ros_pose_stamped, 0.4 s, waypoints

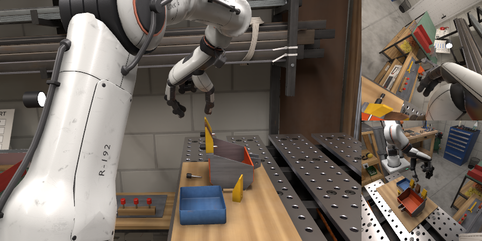R 713 -65 1192, 44 -10 -89, 12 99 -5, 59, tips 21 26 177, 33 107 178, 9 107 178, -14 57 94, -30 55 84. Base. Camera -135 -185 1373, 95 18 -24, 18 -98 -5
pose: {position: {x: 0.7131, y: -0.0649, z: 1.1924}, orientation: {x: 0.053, y: 0.971, z: -0.040, w: 0.228}}
gripper: {position: 0.0593}
thumb: {thumb_x: 0.0214, thumb_y: 0.0264, thumb_z: 0.1766}
index: {index_x: 0.0334, index_y: 0.1070, index_z: 0.1779}
middle: {middle_x: 0.0087, middle_y: 0.1070, middle_z: 0.1777}
ring: {ring_x: -0.0142, ring_y: 0.0570, ring_z: 0.0939}
little: {little_x: -0.0305, little_y: 0.0555, little_z: 0.0845}
base: {forward: 0.0000, left: 0.0000, turn_left: 0.000}

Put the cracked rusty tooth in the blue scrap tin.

pose: {position: {x: 0.7152, y: -0.1040, z: 1.1700}, orientation: {x: -0.055, y: 0.980, z: 0.011, w: 0.191}}
gripper: {position: 0.0596}
thumb: {thumb_x: 0.0215, thumb_y: 0.0277, thumb_z: 0.1766}
index: {index_x: 0.0334, index_y: 0.1060, index_z: 0.1779}
middle: {middle_x: 0.0087, middle_y: 0.1066, middle_z: 0.1778}
ring: {ring_x: -0.0143, ring_y: 0.0570, ring_z: 0.0942}
little: {little_x: -0.0301, little_y: 0.0554, little_z: 0.0849}
base: {forward: 0.0000, left: 0.0002, turn_left: 0.000}
